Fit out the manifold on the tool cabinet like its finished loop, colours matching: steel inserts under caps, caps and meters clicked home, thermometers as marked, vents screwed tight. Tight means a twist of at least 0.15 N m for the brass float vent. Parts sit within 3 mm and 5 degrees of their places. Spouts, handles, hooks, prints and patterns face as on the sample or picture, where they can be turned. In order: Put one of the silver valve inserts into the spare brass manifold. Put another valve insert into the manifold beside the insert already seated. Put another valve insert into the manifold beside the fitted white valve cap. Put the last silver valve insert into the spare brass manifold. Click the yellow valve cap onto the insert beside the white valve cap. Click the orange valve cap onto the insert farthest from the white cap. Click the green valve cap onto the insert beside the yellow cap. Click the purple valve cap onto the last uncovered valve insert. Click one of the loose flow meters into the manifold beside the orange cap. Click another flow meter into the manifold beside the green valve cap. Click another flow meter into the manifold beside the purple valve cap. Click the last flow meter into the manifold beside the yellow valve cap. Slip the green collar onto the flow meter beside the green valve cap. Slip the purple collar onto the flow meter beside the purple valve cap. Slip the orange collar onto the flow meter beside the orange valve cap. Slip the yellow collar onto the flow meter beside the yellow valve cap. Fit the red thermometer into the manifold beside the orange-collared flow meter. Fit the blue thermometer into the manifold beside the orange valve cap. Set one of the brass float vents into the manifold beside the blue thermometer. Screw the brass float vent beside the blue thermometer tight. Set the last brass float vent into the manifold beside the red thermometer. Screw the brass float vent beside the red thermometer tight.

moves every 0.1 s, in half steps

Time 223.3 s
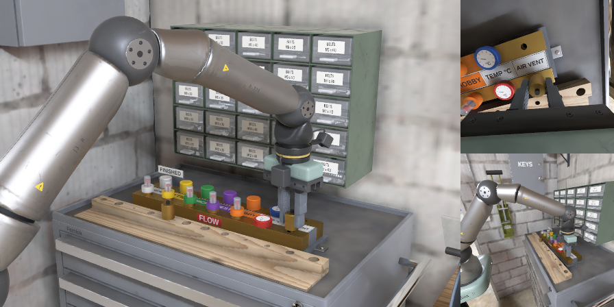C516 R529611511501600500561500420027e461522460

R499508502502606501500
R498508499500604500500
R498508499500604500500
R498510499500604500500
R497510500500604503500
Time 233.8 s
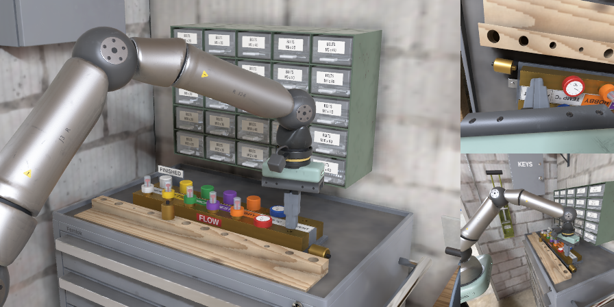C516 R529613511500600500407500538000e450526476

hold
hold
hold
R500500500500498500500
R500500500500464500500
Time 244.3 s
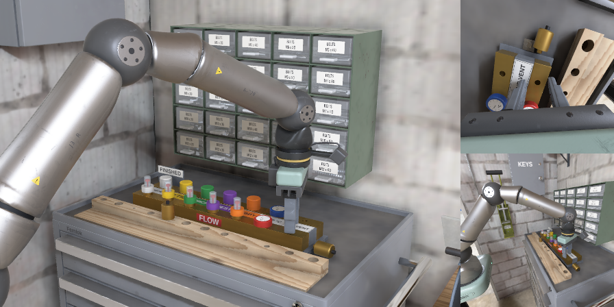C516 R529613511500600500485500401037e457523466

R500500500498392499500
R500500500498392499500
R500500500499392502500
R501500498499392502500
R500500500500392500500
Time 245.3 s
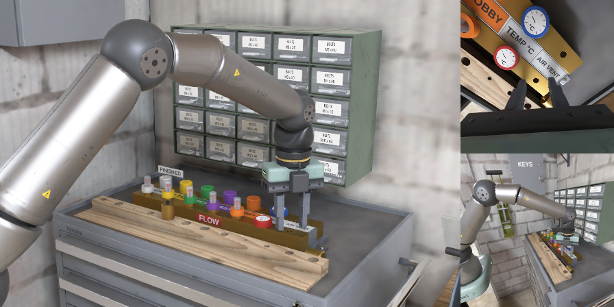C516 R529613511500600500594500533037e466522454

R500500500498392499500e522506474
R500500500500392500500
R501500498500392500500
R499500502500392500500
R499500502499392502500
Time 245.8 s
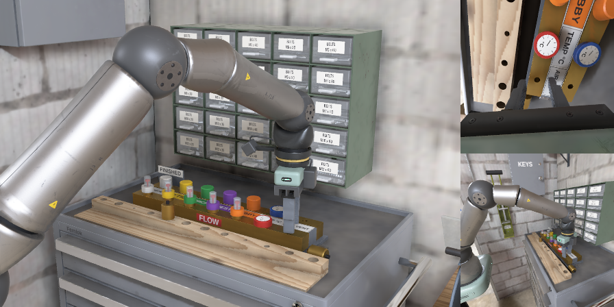C516 R529613511500600500520500598037e472524448

R500500500499392502500
R500500500500392500500
R500500500500394500500
R500500500500424500500
R500500500500468500500
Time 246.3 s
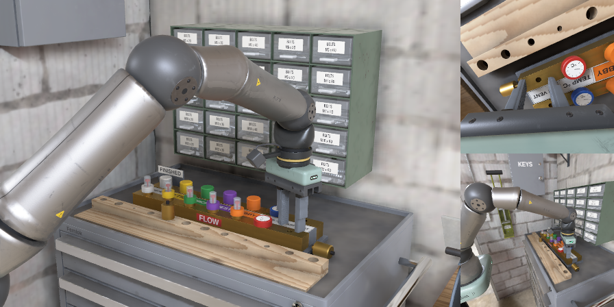C516 R529613511500600500439500580037e476527443

hold
R500500500500500500495
hold
R500500500500502500495
hold
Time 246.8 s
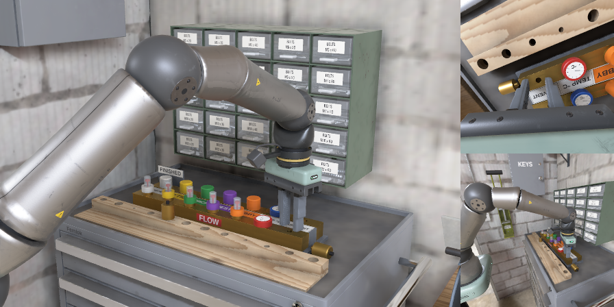C516 R529613511500600500439500579027e476527443

R500500500500500500495
R500500500
R500500500500500500495
hold
R500500500500500500495
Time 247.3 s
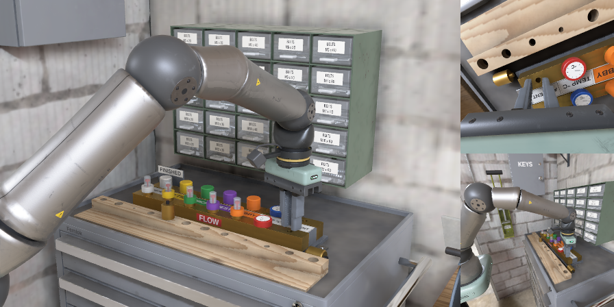C516 R529613511500600500439500579017e477527443

hold
R500500500500500500496
hold
R500500500500500500497
hold
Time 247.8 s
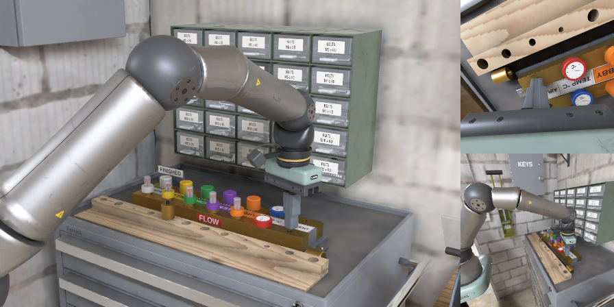C516 R529613511500600500439500579000e477527443

hold
hold
hold
hold
R500500500500546500500
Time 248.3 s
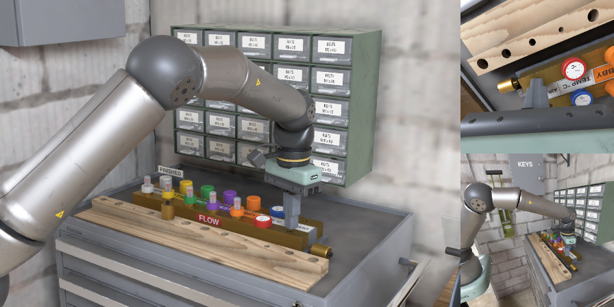C516 R529613511500600500443500582000e477527443

R500500500500592500500
R499500502501608498500
R500500500501608498500
R500500500500608500500
R502500501502608501500
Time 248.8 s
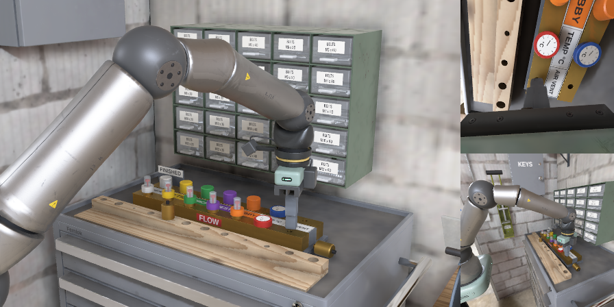C516 R529613511500600500539500592000e471524448

R500500500502608501500
R500500497500608500500
R500500500500608500500
R499500502500608500500
R500500500500608500500
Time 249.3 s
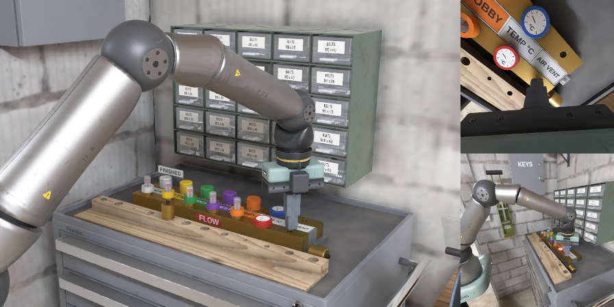C516 R529613511500600500599500514000e466522454

R500500500500608500500
R500500500500608500500
R500500500500608500500
R500502500500608500500
R500502500500608500500
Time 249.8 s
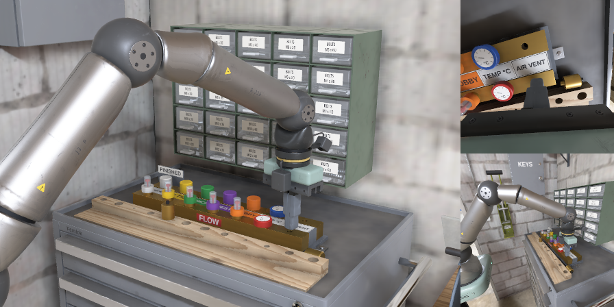C516 R529613511500600500563500422000e462522460

R500500500500608500500
R500500500500608500500
R500500500501608498500
R500500500501608498500
R500500500502608501500
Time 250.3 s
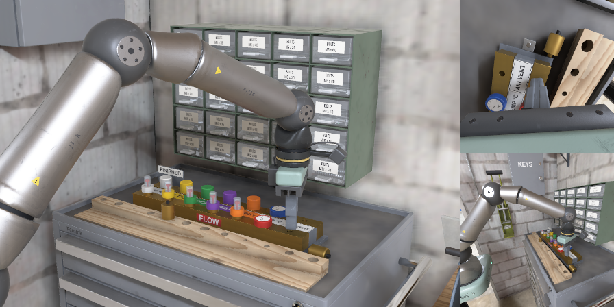C516 R529613511501600500476500403000e457523466

R500502500502608501500
R500500500500608500500
R500500500500608500500
R500500500500608500500
R500500500500608500500
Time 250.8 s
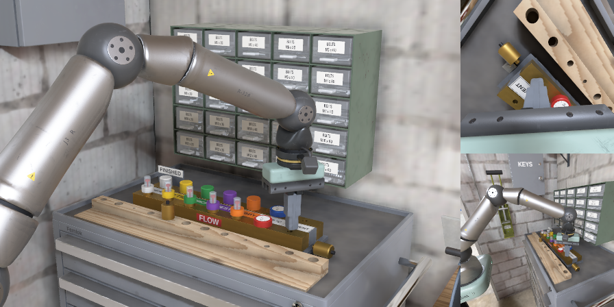C516 R529613511500600500402500481000e453525472

R499500502501608498500
R500502500500600500500
R500502500500562500500
R500500500500522500500
hold
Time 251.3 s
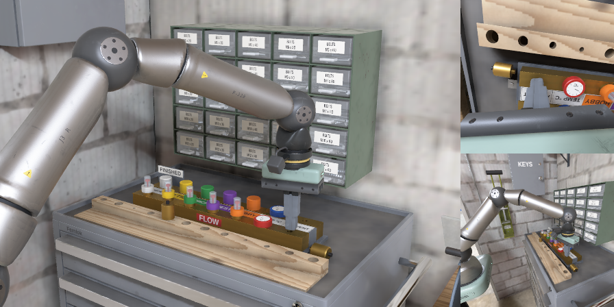C516 R529613511500600500408500539000e450526476

hold
hold
hold
hold
hold
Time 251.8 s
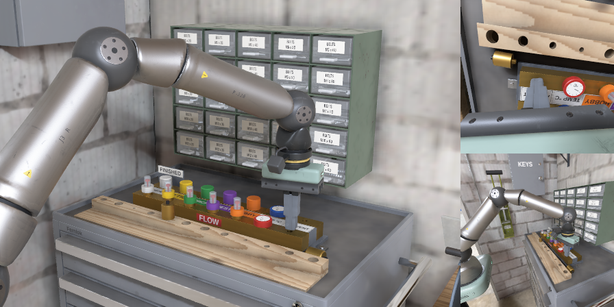C516 R529613511500600500408500538000e450526476

hold
hold
R500500500500500500537
hold
hold
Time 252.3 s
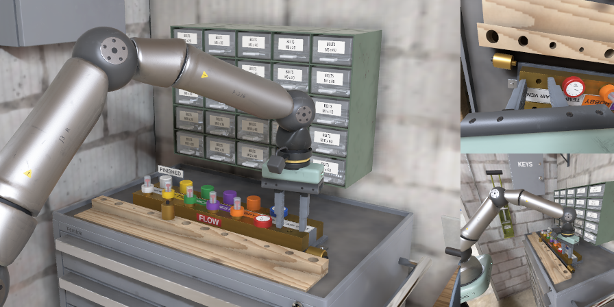C516 R529613511500600500408500538037e450526476

hold
R500500500500486500500
R500500500500446500500
R501500498500410500500
R501500498500394500500
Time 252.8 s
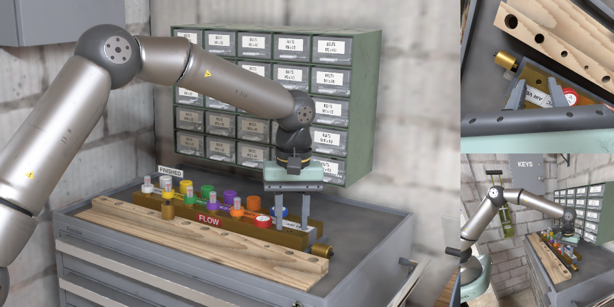C516 R529613511500600500400500491037e452525474

R500500500500392500500
R499500502500392500500
R500500500500392500500
R500500500500392500500
R500500500500392500500
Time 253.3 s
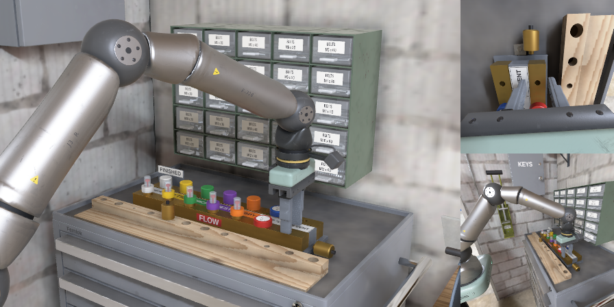C516 R529613511500600500456500410037e456523467

R502500501498392499500
R502500501498392499500
R500500500500392500500
R498500499499392502500
R500500500499392502500
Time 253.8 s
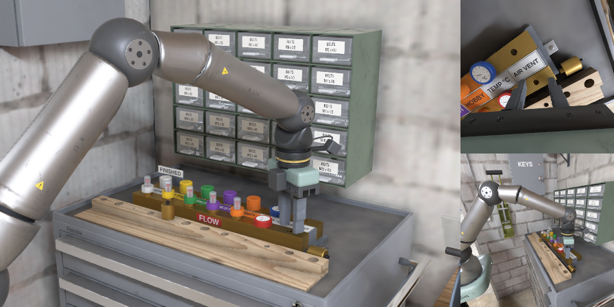C516 R529613511500600500555500416037e460522462

R500500500500392500500
R500500500500392500500
R500500500500392500500
R500500500500392500500
R500500500500392500500
